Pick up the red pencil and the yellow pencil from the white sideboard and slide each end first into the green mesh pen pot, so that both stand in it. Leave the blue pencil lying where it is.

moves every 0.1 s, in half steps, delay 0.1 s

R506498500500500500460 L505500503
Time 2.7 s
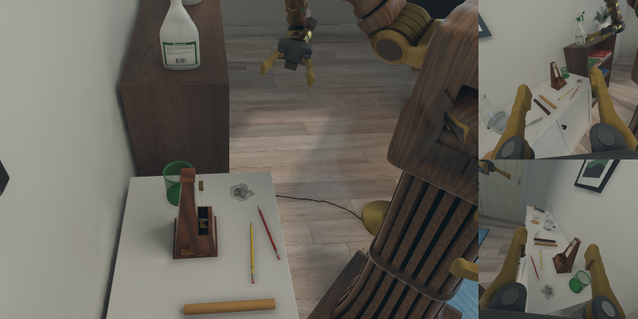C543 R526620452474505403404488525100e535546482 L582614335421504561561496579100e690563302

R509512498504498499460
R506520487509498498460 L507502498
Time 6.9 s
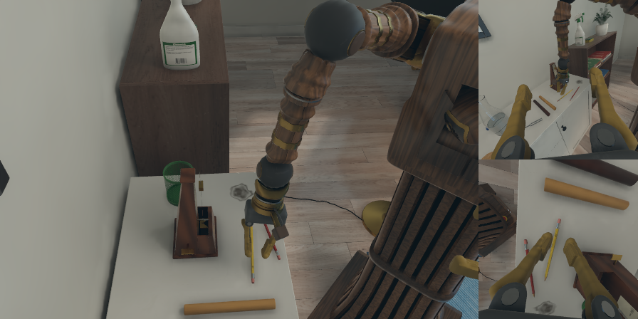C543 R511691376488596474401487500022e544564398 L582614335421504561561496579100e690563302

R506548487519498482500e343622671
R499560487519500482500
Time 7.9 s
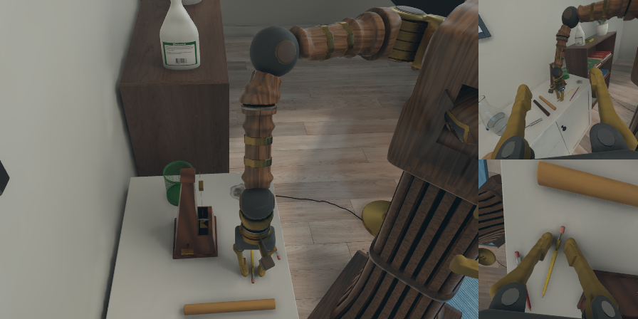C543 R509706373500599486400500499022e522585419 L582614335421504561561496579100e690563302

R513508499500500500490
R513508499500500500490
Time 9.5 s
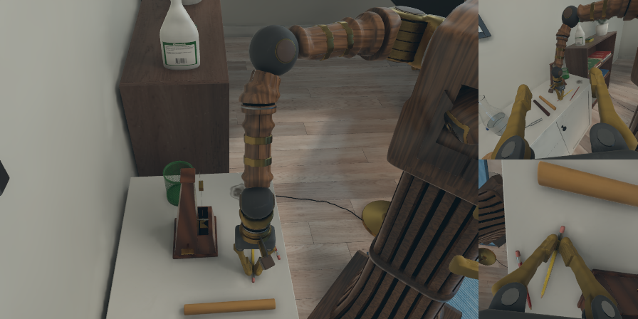C543 R509705373500599486400500499005e522584419 L582614335421505561561496579100e690563302

R513408522481504501500e480448575
R513388539475506502500
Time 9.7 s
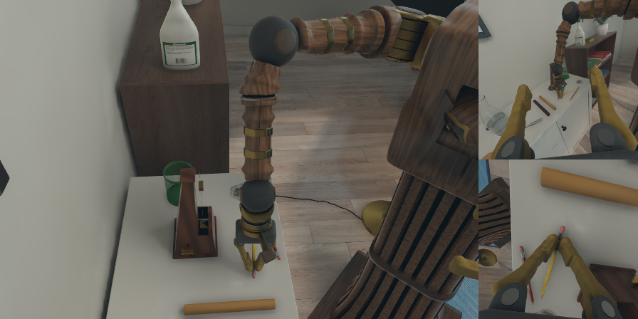C543 R509700374500599484400500500005e522580421 L582614335421504561561496579100e690563302

R515384552472508503500
R514388564472510503500
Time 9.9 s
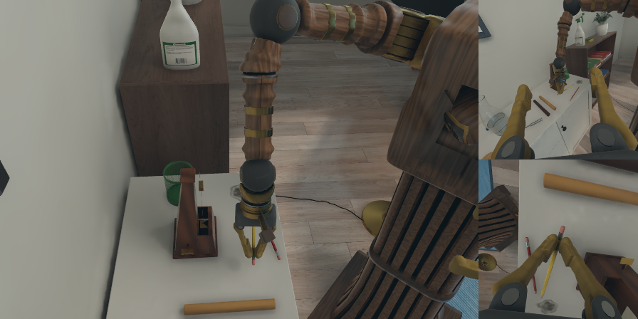C543 R509690378500597476400500502005e523571425 L582614335421504561561496579100e690563302

R510392571472512503500e492444632
R505398576472514503500e492458649
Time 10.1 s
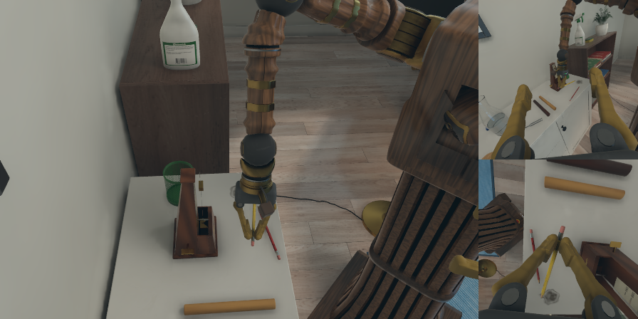C543 R508680383498595469400500506005e524560431 L582614335421504561561496579100e690563302

R498402578474516505500e493474666
R487410579471520507500e494492685
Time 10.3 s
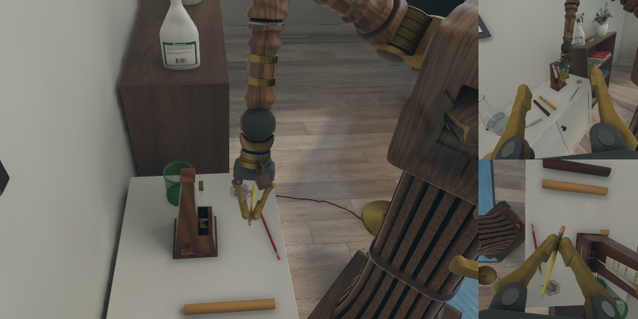C543 R506671390495592461401499511005e527551438 L582614335421504562561496579100e689563302

R475414580471524509500
R461422579466526510500
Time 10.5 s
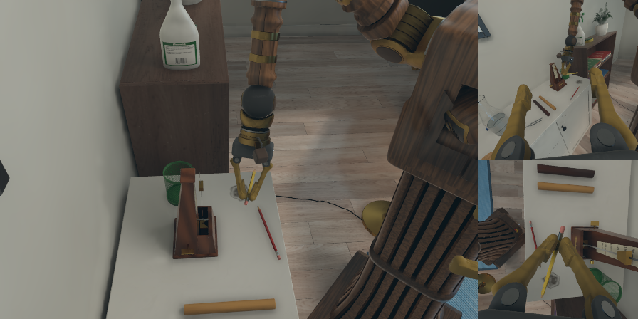C543 R504663397490589455401498517005e529545449 L582614335421504562561496579100e689563302

R449430575466528512500e506548688
R438444568465530514500e503550644
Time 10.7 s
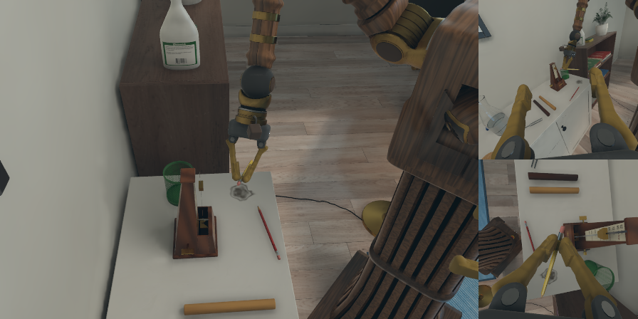C543 R499656404484584447403497525005e532543463 L582614335421504562561496579100e689563302

R428454562469532515500e499538581
R420464553471534517500e484538543
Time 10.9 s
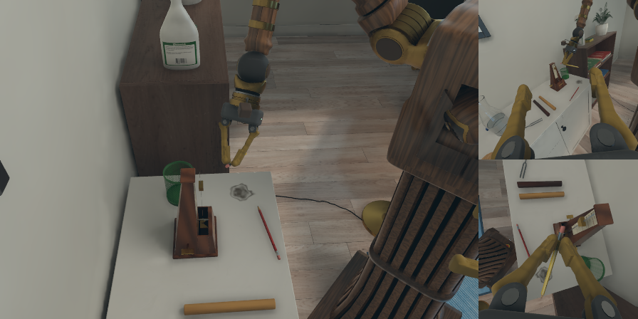C543 R493651410476577441406497534005e535542473 L582614336421505562561496579100e689563302

R415472546469534517500e472542513
R411480538468534518500e459546491
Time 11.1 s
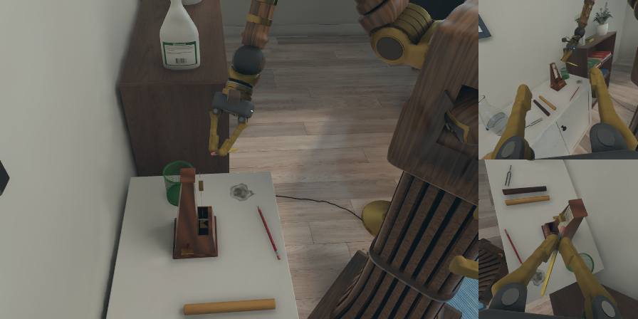C543 R485648415467571438410496543005e537541476 L582614335421504561561496579100e689563302

R407486531470532519500e448556476
R401490523470532519500e442570485
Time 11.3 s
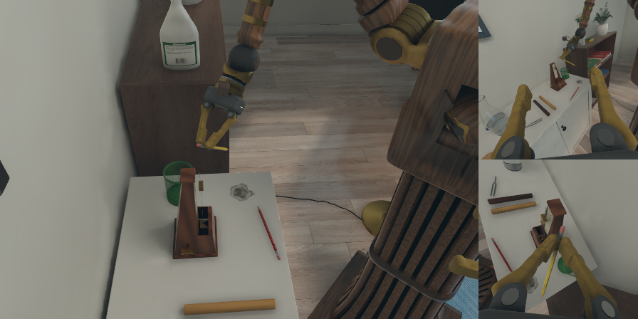C543 R477646418457564436415496552005e536542476 L582614335421505561561496579100e690563302

R398494516472532521500
R396498510470534521500
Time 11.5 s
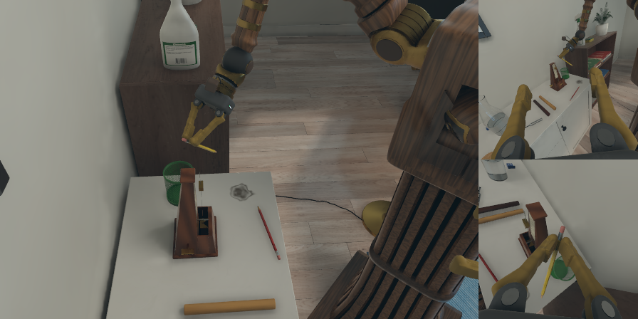C543 R468645420449556435420496560005e533544474 L582614335421504561561496579100e690563302

R400500504472534521500
R407502500474530520500
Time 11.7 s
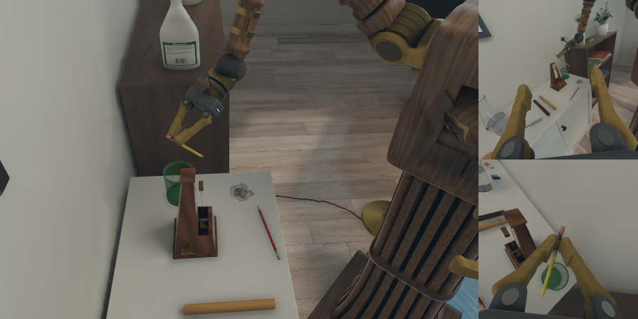C543 R459645421440548436426497567005e530548474 L582614335421505561561496579100e690563302

R421502495479526517500
R441500495484518512500
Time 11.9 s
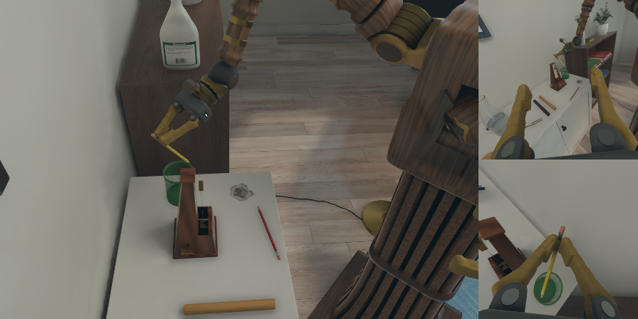C543 R451646421432540438432499574005e527554475 L582614335421505561561496579100e690563302

R464498495489512510500
R485496496494506507500
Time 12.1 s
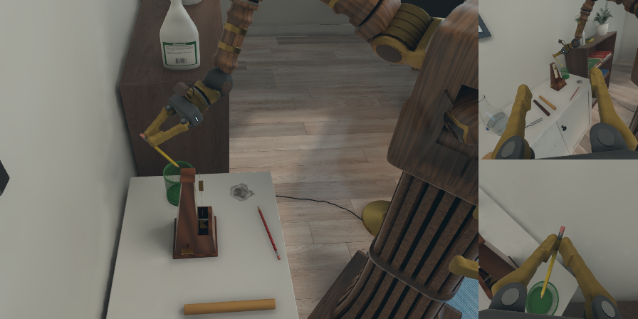C543 R445646421427535441437500577005e524559475 L582614335421505561561496579100e690563302

hold
hold
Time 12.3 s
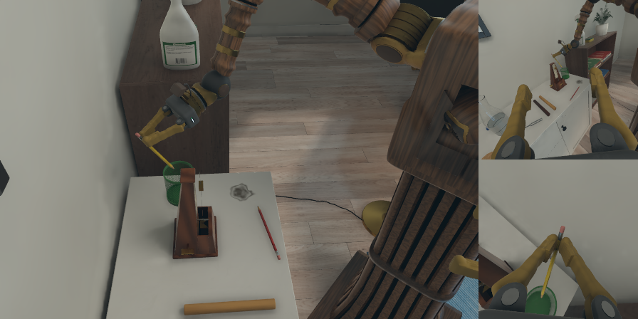C543 R444646421426532442438500579005e524561475 L582614335421505561561496579100e690563302

hold
hold
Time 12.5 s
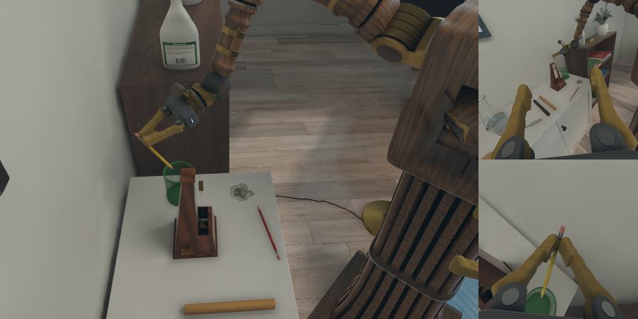C543 R443646421425532442439500579005e523561475 L582614335421505561561496579100e690563302

hold
hold
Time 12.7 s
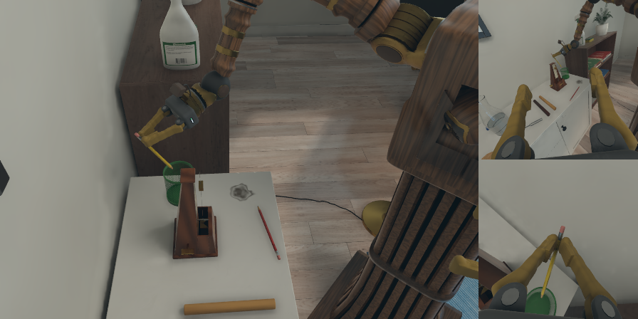C543 R443646421425532442439500579005e523561475 L582614335421504561561496579100e690563302

R508496494
hold
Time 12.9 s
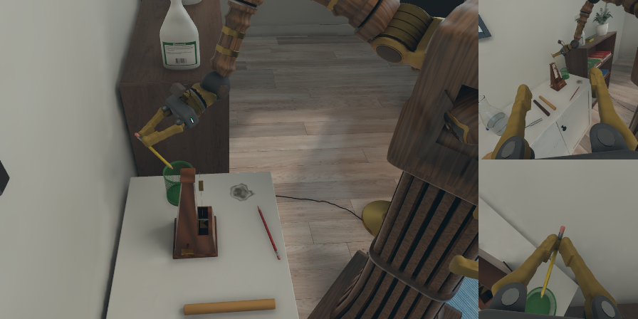C543 R443646421425532442439500579005e523561475 L582614335421505561561496579100e690563302

hold
R510496494
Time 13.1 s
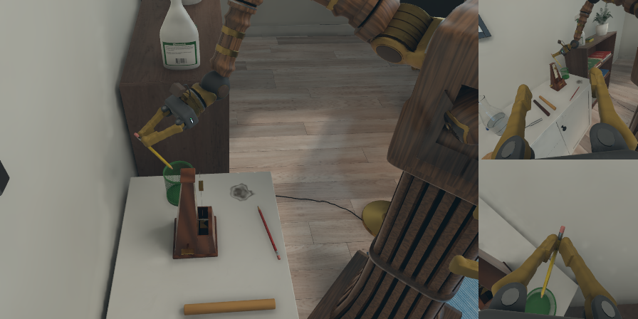C543 R443646421425532442438500579005e523561475 L582614335421505561561496579100e690563302

hold
hold
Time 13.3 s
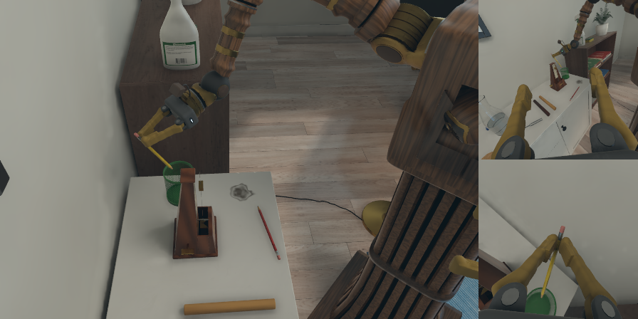C543 R443646420425532442438500579005e523561475 L582614335421505561561496579100e690563302

R509498496
R509506496
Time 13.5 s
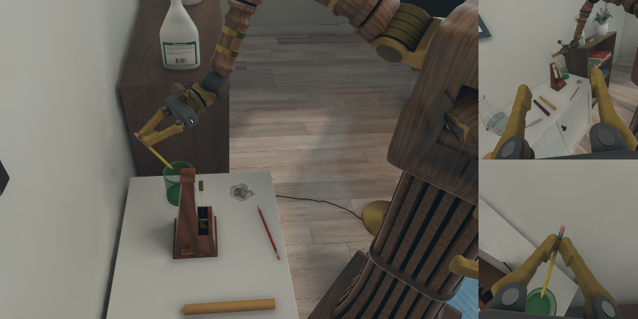C543 R443646420425532442438500579005e523561475 L582614335421505561561496579100e690563302

R511518499502498501500
R515538504
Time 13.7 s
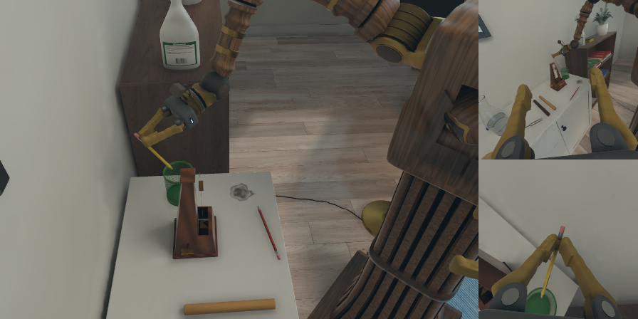C543 R443646420425532442438500579005e523561475 L582614335421505561561496579100e690563302

R522554510
R529572514e468586489
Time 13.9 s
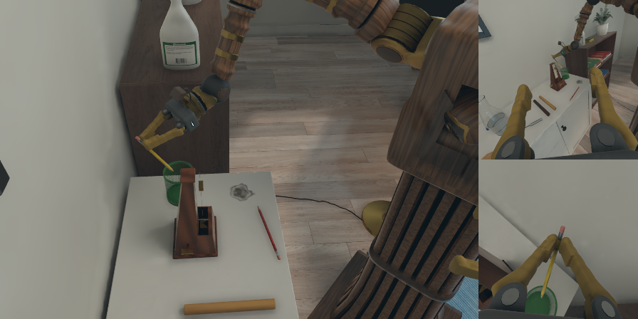C543 R444649421425533442438499579005e522563475 L582614335421505561561496579100e690563302

R532580519500500500500
R534584519
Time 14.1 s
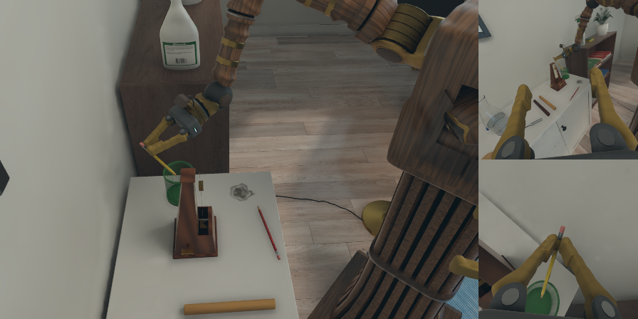C543 R445656422425533442438499579005e521567475 L582614335421505561561496579100e690563302

R534580521
R530570520
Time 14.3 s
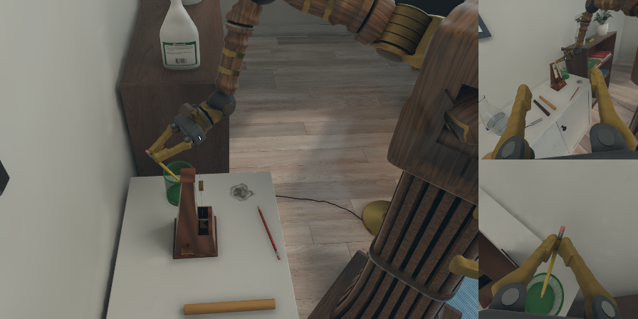C543 R447663424425533442438499579005e519572476 L582614335421505561561496579100e690563302

R524554517
R520536511
